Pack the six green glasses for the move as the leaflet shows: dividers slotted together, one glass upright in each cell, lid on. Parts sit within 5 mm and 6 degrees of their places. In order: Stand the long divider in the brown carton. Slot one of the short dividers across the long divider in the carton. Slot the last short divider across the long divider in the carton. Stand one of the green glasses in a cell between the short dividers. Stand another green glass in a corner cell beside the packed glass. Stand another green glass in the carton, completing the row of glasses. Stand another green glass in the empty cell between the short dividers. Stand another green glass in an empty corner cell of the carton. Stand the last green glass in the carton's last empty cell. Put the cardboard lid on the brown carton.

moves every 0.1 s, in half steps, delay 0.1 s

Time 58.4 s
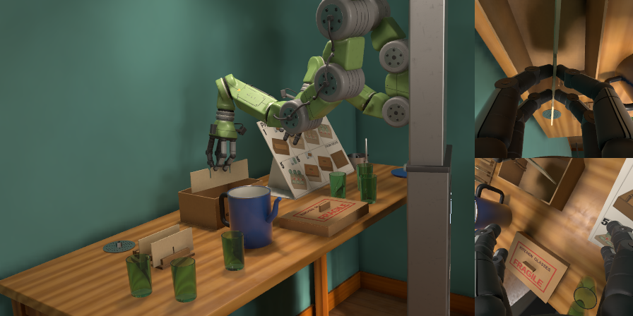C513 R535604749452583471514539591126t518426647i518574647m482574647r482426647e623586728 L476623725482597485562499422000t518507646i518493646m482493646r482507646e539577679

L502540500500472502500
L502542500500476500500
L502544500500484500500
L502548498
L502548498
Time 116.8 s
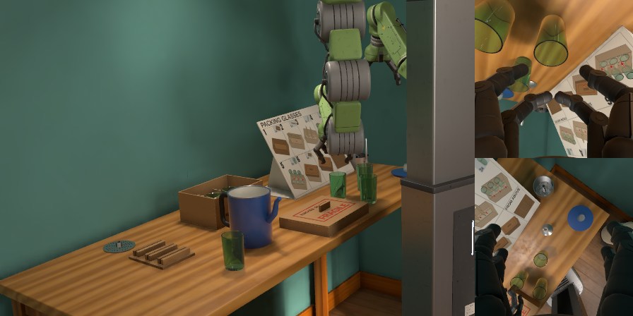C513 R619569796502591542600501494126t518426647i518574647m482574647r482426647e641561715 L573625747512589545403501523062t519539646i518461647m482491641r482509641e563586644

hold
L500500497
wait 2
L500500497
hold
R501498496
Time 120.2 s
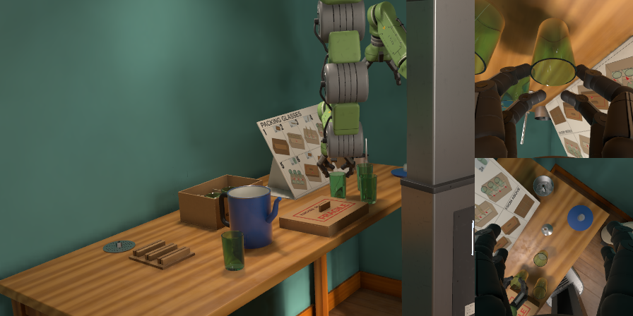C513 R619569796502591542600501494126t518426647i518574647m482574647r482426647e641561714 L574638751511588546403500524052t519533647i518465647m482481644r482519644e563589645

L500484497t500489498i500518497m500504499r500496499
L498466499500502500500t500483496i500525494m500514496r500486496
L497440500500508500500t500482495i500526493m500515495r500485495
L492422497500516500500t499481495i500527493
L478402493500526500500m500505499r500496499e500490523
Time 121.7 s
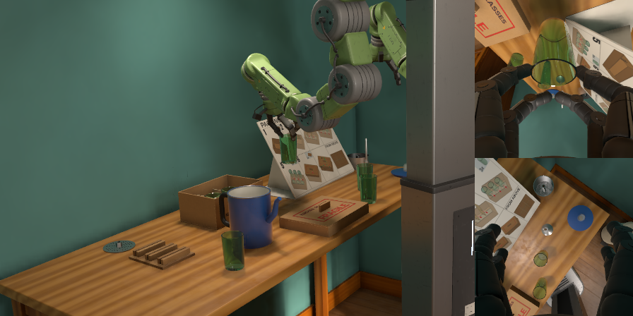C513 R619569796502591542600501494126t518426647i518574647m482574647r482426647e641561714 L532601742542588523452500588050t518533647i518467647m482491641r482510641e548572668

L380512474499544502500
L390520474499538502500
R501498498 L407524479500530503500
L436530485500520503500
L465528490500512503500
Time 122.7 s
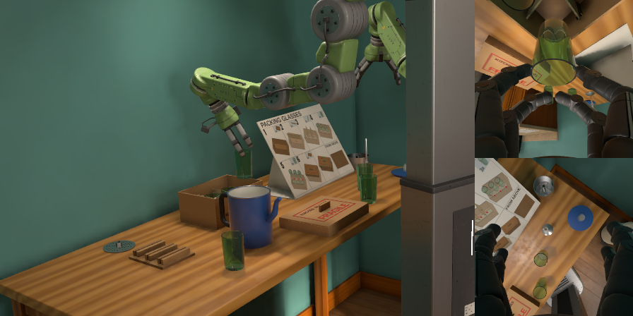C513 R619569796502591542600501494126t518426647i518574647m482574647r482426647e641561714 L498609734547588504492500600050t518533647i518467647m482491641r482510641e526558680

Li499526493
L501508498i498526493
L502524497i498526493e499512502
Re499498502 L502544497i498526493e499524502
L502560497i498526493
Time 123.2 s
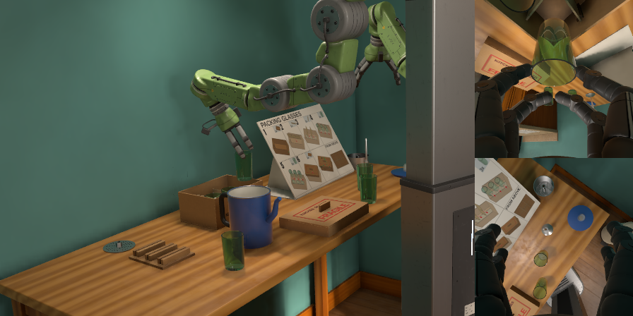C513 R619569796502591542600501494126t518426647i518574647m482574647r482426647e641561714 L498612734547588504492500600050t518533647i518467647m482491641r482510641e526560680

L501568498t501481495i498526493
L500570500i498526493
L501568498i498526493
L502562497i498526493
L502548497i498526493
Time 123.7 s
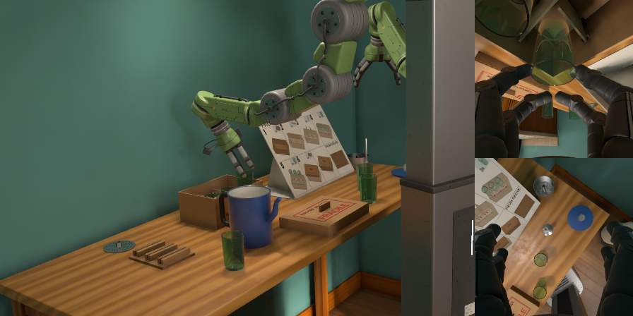C513 R619569796502591542600501494126t518426647i518574647m482574647r482426647e641561714 L498629734548588504492500600050t519533647i518466647m482491641r482510641e526570680

L501532498i498526493
L501516498i498526493
Li498526493
L504502498i498526493
Li498526493
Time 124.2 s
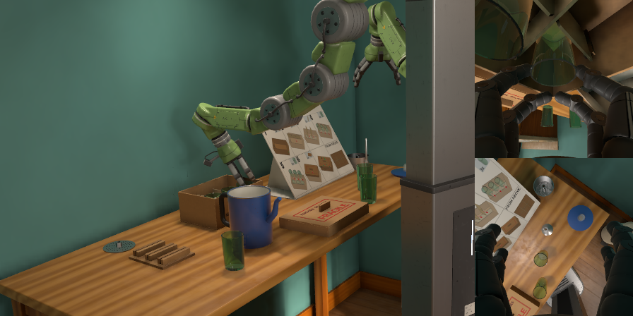C513 R619569796502591542600501494126t518426647i518574647m482574647r482426647e641561714 L498637734547588504492500600050t519533646i518466647m482491641r482510641e526573680

Li498526493
Lt500509500i500493500
Lt500512500i500492500
Lt500512500i500491500
Lt500505500
Lt500497500i500499500
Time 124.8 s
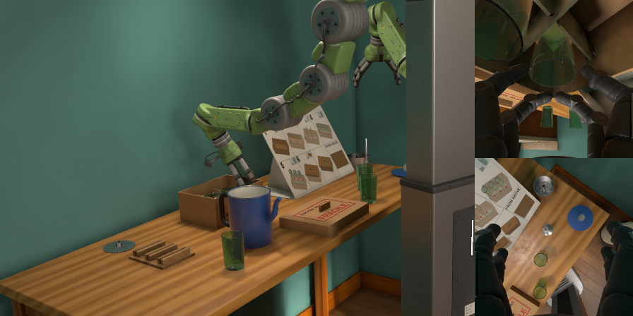C513 R619569796502591542600501494126t518426647i518574647m482574647r482426647e641561714 L498637734547588504492500600067t519543646i518460647m482491641r482510641e526573680

Lt500494500i500502500
Li500503500
Lt499497500
hold
hold
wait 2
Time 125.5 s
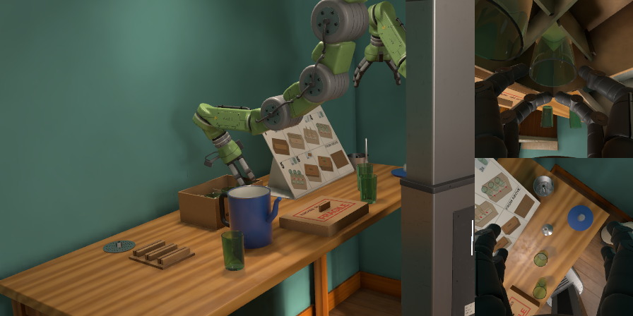C513 R619569796502591542600501494126t518426647i518574647m482574647r482426647e641561714 L498637734547588504492500600062t518538646i518460647m482491641r482510641e526573680

hold
L503496500
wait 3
L501484498
L505468497
L525462497500498500500
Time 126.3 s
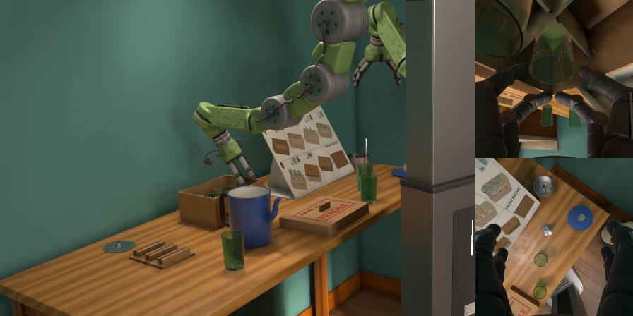C513 R619569796502591542600501494126t518426647i518574647m482574647r482426647e641561714 L498635734547588504492499600062t518538646i518460647m482491641r482510641e526573680

L552468498500494500500
L585476499499486502500
L612482500498476503500
L626488498498468503500
L631490499498464503500
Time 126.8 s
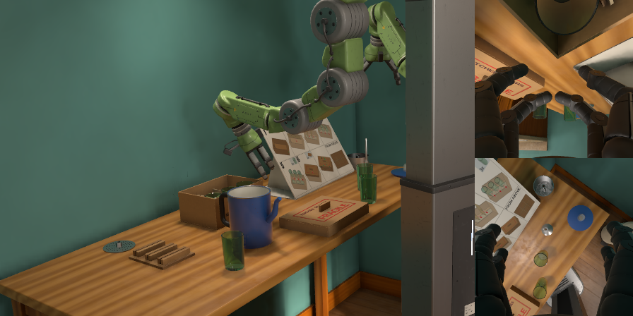C513 R619569796502591542600501494126t518426647i518574647m482574647r482426647e641561714 L517629734543590509479500598062t518538646i518460647m482491641r482510641e539575672

L629492498499460502500
L629492498499458502500
L629494498500456500500
L628494500501454498500
L628496500502454497500
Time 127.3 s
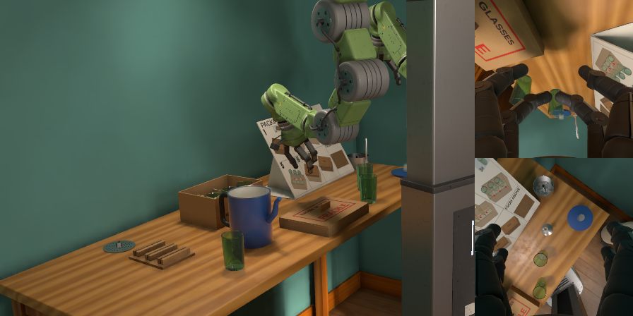C513 R619569796502591542600501494126t518426647i518574647m482574647r482426647e641561714 L550627735535591523446500584062t518538646i518460647m482491641r482510641e559581653

L629496498504456495500
L629496498504458495500
L626494498505462494500
L618496499505468494500
L605496499504476495500
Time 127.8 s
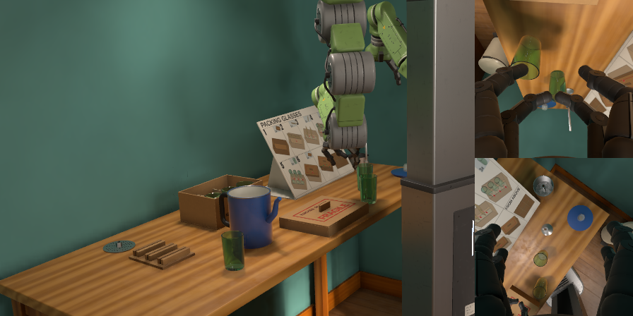C513 R619569796502591542600501494126t518426647i518574647m482574647r482426647e641561714 L582625735526589537419499558062t518538646i518460647m482491641r482510641e563581637

L581498501504484495500
L554498500502490497500
L527500498
L511498499
hold
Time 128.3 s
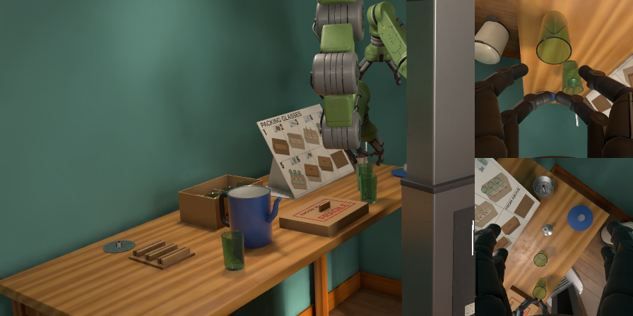C513 R619569796502591542600501494126t518426647i518574647m482574647r482426647e641561714 L597625736523588541413500549062t518538646i518460647m482491641r482510641e561581637

hold
hold
hold
L500500497
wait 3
L502516501i500502500m500472506r500528506
L503534505t500504500i500498500m500467506r500532506
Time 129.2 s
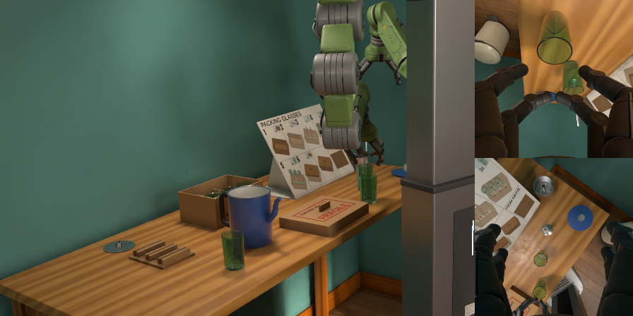C513 R619569796502591542600501494126t518426647i518574647m482574647r482426647e641561714 L597625736523588541413500549062t518538646i518460647m482490641r482510641e561581637

L504550508m500472504r500528504
L504552508i500497500
L503544505502500501500
L502530504
L502516501
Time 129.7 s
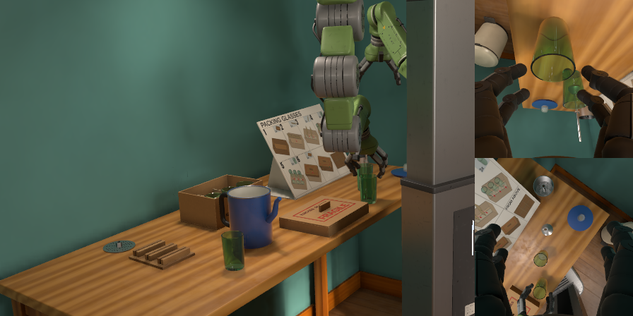C513 R619569796502591542600501494126t518426647i518574647m482574647r482426647e641561714 L598637738523588541413500549067t518541646i518458647m482459646r482541647e561584638

hold
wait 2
Lt500494500i500506500m500506500r500494500
Lt500489500i500511500m500511500r500489500
Lt500496500i500506500m500506500r500494500
Lt500499500i500501500m500501500r500499500
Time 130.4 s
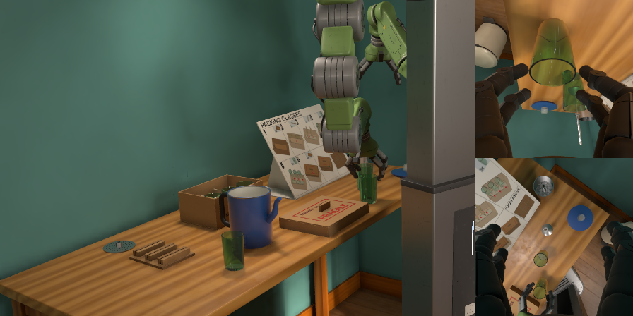C513 R619569796502591542600501494126t518426647i518574647m482574647r482426647e641561714 L598638738523588541413500549058t518536647i518463647m482463646r482537647e561584639

Lt501500500m500503500r500497500
Lt500493499i500508499m500508499r500491499
Lt500487498i500518497m500517497r500483497
Lt500484496i500524494m500522494r500478494
Lm500516495
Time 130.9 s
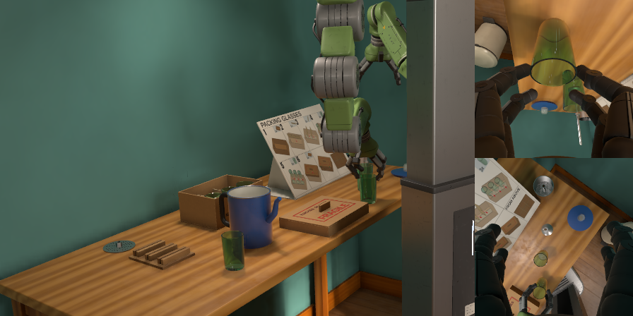C513 R619569796502591542600501494126t518426647i518574647m482574647r482426647e641561714 L598638738523588541413500549052t518533646i518465647m482473646r482527646e561584639

Lt500485497i500522495m500508498r500492498
Lt500488498i500517497m500497502r500503502
Lt500491499i500513498m500491504r500509504
Lt500493499i500510498m500490503r500510503
L500490497t500490498i500515497m500497501r500503500
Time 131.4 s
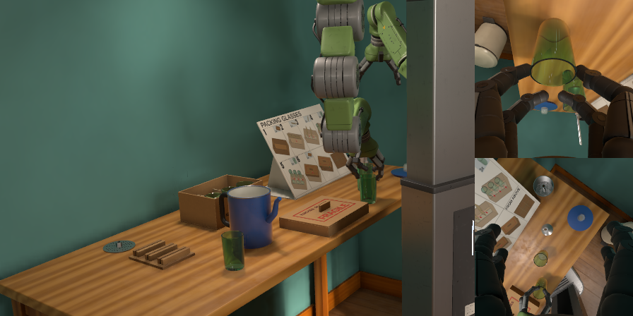C513 R619569796502591542600501494126t518426647i518574647m482574647r482426647e641561714 L598638738523588541413500549051t519532647i518466647m482484643r482515644e561584639

L500474497t500484496i500523494m500508497r500492497
L497450498500498500500t500482495i500526493m500513495r500487495
L488428498500496500500t500481495i500527493m500512496
L468412498500490500500m500506498r500494498
L443402498500482500500m500502500r500498500
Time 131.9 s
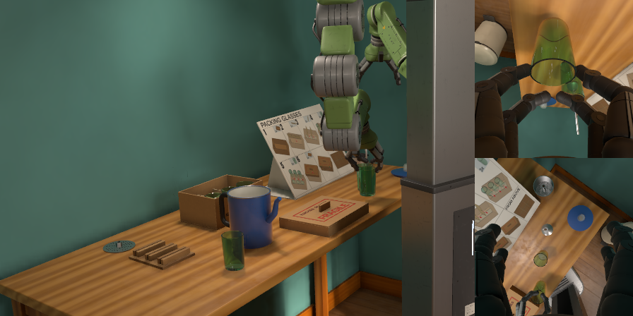C513 R619569796502591542600501494126t518426647i518574647m482574647r482426647e641561714 L597629738522588542412500548050t519532647i518466647m482490641r482509641e561582638

L419410499500474500500
L399426499500468500500
L385446500500464500500
L378462500499462502500
L373474499499460502500
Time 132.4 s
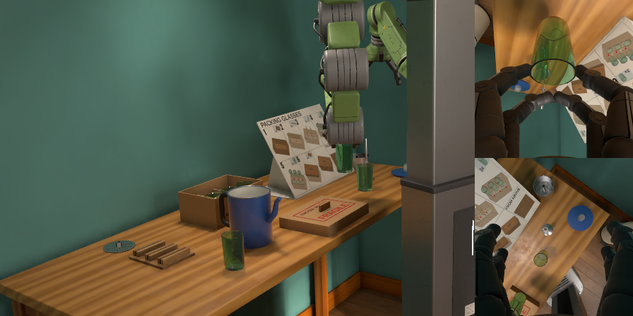C513 R619569796502591542600501494126t518426647i518574647m482574647r482426647e641561714 L576609738513588546404500527050t519532647i518466647m482492641r482508641e563577636

L372480498499456502500
L370486496499454502500
L371492495500454503500
L370496494500452503500
L371498492500452503500
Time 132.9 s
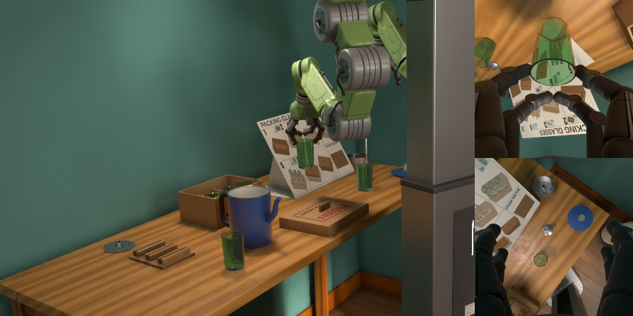C513 R619569796502591542600501494126t518426647i518574647m482574647r482426647e641561714 L542605738496588547400501490050t519532647i518466647m482492641r482508641e565576639

L371502492502454501500
L371504489500454500500
L371506489499454502500
L371506489500456503500
L371508489500460503500
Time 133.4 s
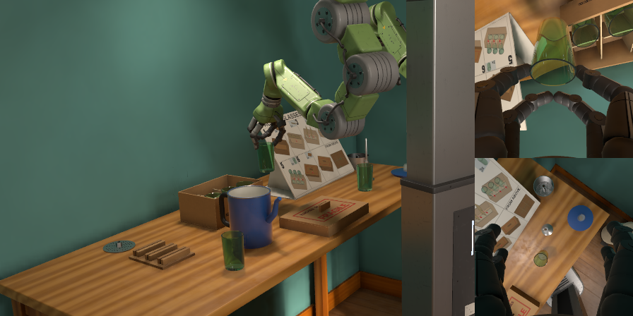C513 R619569796502591542600501494126t518426647i518574647m482574647r482426647e641561714 L509605737478588541412501452050t519532647i518466647m482492641r482508641e561576649

L371510489499464502500
L375510490499468502500
L383512489500472503500
L405510488500478503500
L431506491502486501500
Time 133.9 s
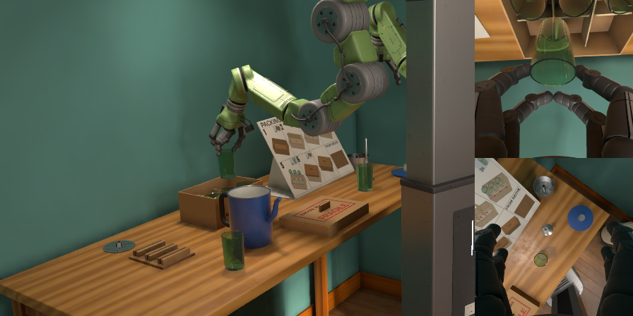C513 R619569796502591542600501494126t518426647i518574647m482574647r482426647e641561714 L477608734467589533430500429050t519532647i518466647m482492641r482508641e549575660

L458502495502492501500
hold
hold
hold
hold
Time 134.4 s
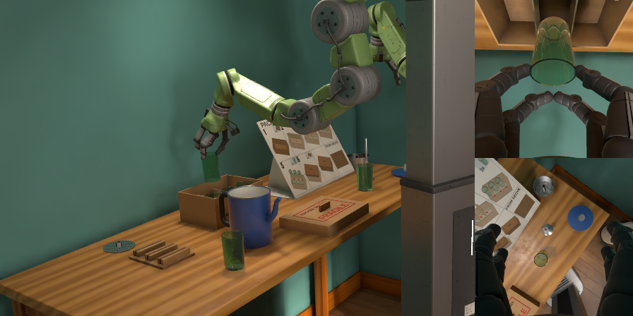C513 R619569796502591542600501494126t518426647i518574647m482574647r482426647e641561714 L466610733464588531435500424050t519532647i518466647m482492641r482508641e544574663

L501498498
L500500497
L501516498
L501534498500500503500
L502554497
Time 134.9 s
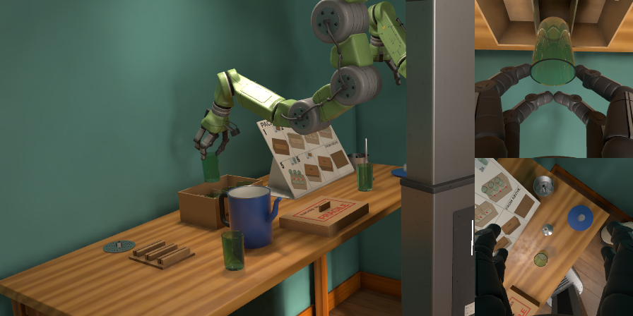C513 R619569796502591542600501494126t518426647i518574647m482574647r482426647e641561714 L466611733464588531435500424050t519532647i518466647m482492641r482508641e544574663

L501564498
L501570498
L501570498
L504566498
L502556497
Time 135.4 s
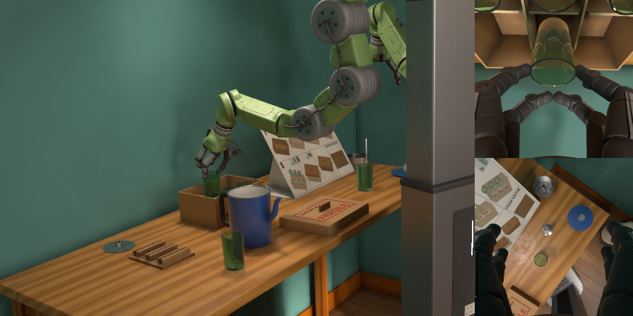C513 R619569796502591542600501494126t518426647i518574647m482574647r482426647e641561714 L466627733463588531435499424050t519532647i518466647m482492641r482508641e546579662

L502538497
L502524497
hold
hold
L501500498
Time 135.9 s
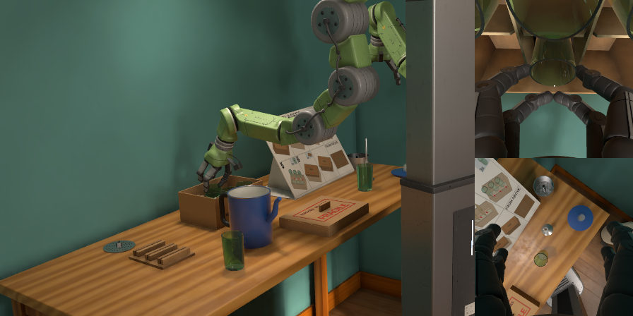C513 R619569796502591542600501494126t518426647i518574647m482574647r482426647e641561714 L466637733463588531435499424050t519532647i518466647m482492641r482508641e547581661

hold
Lt500503500i500502500
Lt500511500i500492500
Lt500512500
Lt500511499i500491500
Lt500501500i500497500
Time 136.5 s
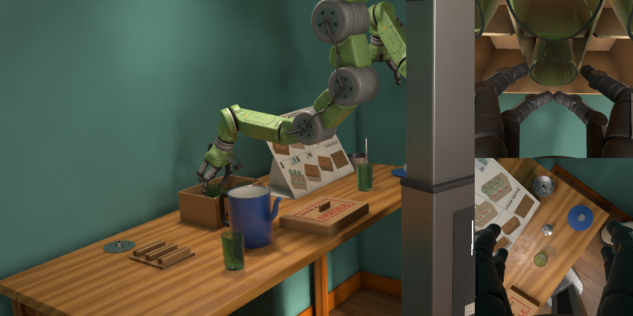C513 R619569796502591542600501494126t518426647i518574647m482574647r482426647e641561714 L467637733463588531435499424067t519542647i518460647m482492641r482508641e547581661

Lt500495500i500501500
Li500503500
Lt500496500
Lt500498500
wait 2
L501482498
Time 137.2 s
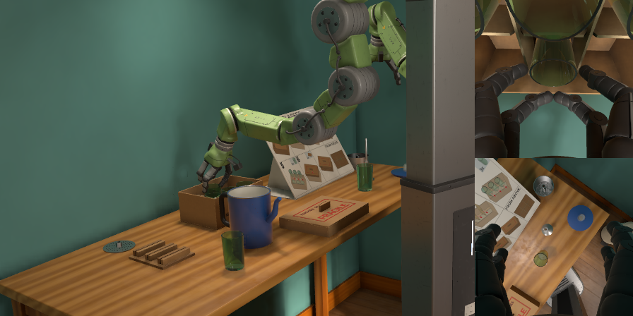C513 R619569796502591542600501494126t518426647i518574647m482574647r482426647e641561714 L466637733463588531435499424062t519538646i518460647m482492641r482508641e547581661

L503464500
L516448502500502500500
L537440509498506499500
L570446518496514499500
L600456528494522498500
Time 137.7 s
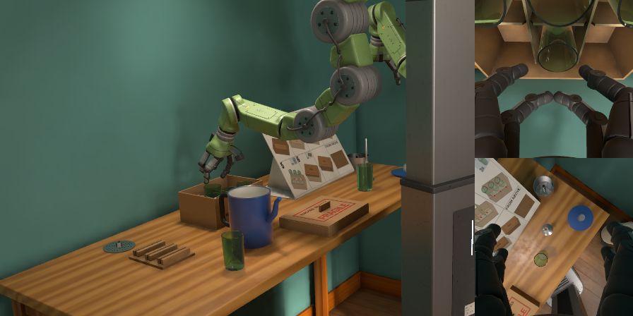C513 R619569796502591542600501494126t518426647i518574647m482574647r482426647e641561714 L470628734464588531434499425062t519538646i518460647m482492641r482508641e548579661

L619472533492528497500
L625482535494532495500
L626492534492536494500
L626496534492540494500
L626500534494544495500
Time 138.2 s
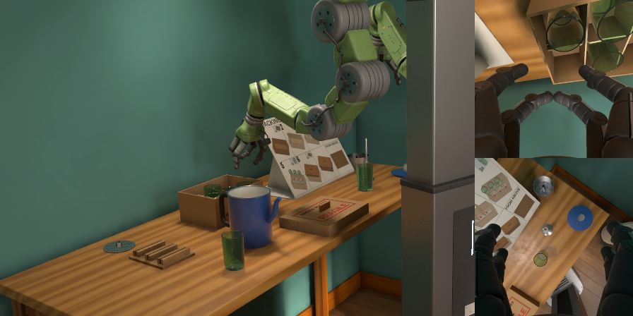C513 R619569796502591542600501494126t518426647i518574647m482574647r482426647e641561714 L499621742473590533418497443062t519538646i518460647m482492641r482508641e556578657

L626500534495546493500
L626502534498546493500
L626506534498546493500
L628506535499548494500
L628504535501548496500
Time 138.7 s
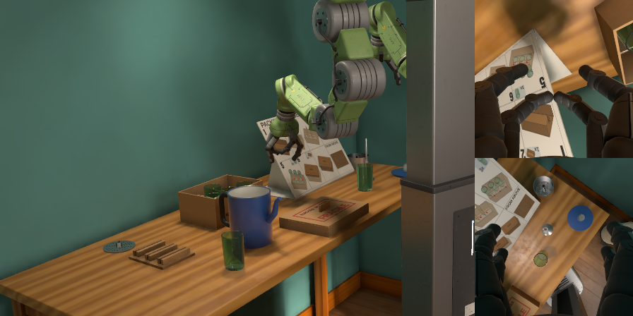C513 R619569796502591542600501494126t518426647i518574647m482574647r482426647e641561714 L531622751491593536402498478062t519538646i518460647m482492641r482508641e560577656

L626504534504548495500
L626506534507546495500
L626506534507544495500
L626506534508540496500
L628506535508538496500
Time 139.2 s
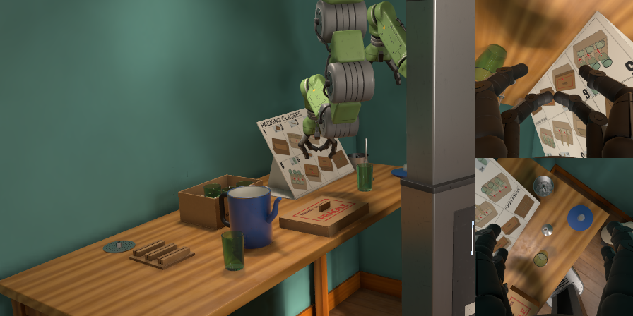C513 R619569796502591542600501494126t518426647i518574647m482574647r482426647e641561714 L563623760508592539402501518062t519538646i518460647m482492641r482508641e563578659

L626508534508536496500
L620504532508530496500
L606504528507524498500
L583502520507516498500
L556500514504510498500
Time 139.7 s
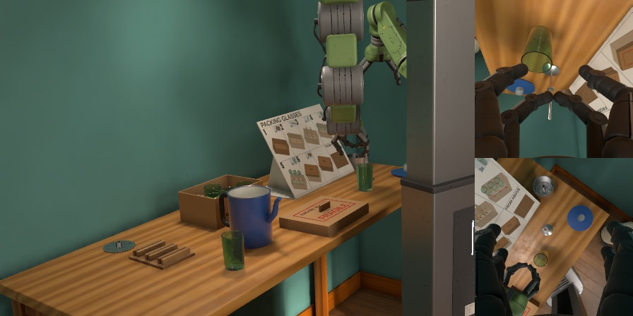C513 R619569796502591542600501494126t518426647i518574647m482574647r482426647e641561714 L594625769521589540411500545062t519538646i518460647m482492641r482508641e567578668

L529500505
L510500500501502498500
hold
hold
hold
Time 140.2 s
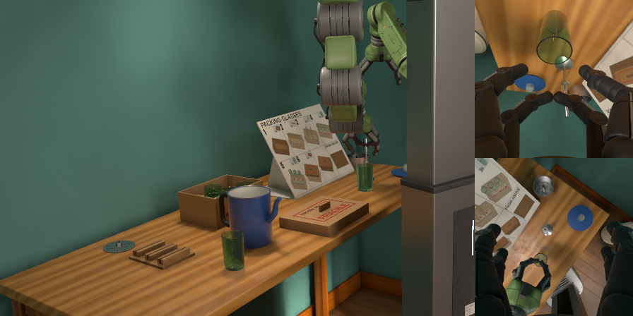C513 R619569796502591542600501494126t518426647i518574647m482574647r482426647e641561714 L602625771523588541413500549062t519538646i518460647m482492641r482508641e569578670

hold
L502514501i500502500m500471506r500530506
L502532504500502500500t500504500i500498500m500466506r500534506
L503548505r500530504
L504552508
